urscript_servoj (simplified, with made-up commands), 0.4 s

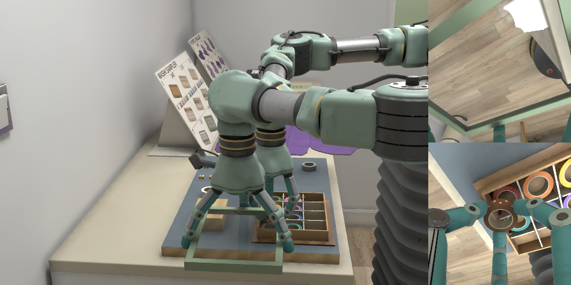R joints 90 -1 -98 82 -119 97 24, 474 93 85, 1 0 -100, -87 -49 -1, 34, tips 0 -23 146, 22 13 146, -22 13 146. L joints 94 45 -95 92 -121 106 -83, 536 279 134, 0 0 -100, -10 -100 0, 142, tips 0 93 140, 82 -47 138, -82 -48 138. Torso joints 344. Base. Camera 529 1103 578, 5 -95 -32, -100 -4 -4
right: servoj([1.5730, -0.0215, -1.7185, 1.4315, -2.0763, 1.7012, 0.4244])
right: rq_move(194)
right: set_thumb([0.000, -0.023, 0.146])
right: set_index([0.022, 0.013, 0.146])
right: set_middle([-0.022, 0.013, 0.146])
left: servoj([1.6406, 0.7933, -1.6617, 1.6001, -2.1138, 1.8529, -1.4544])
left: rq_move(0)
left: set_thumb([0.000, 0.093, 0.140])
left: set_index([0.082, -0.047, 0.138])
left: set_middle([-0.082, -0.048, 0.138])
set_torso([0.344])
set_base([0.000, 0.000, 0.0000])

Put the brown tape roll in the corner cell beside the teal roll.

right: servoj([1.5387, -0.0030, -1.7015, 1.7338, -2.1633, 1.7430, 0.6957])
right: rq_move(221)
right: set_thumb([0.000, -0.015, 0.143])
right: set_index([0.011, 0.006, 0.141])
right: set_middle([-0.011, 0.006, 0.141])
left: servoj([1.6402, 0.7929, -1.6621, 1.5990, -2.1143, 1.8526, -1.4547])
left: set_thumb([0.000, 0.090, 0.141])
left: set_index([0.077, -0.045, 0.142])
left: set_middle([-0.076, -0.046, 0.142])
set_base([0.000, 0.000, -0.0001])
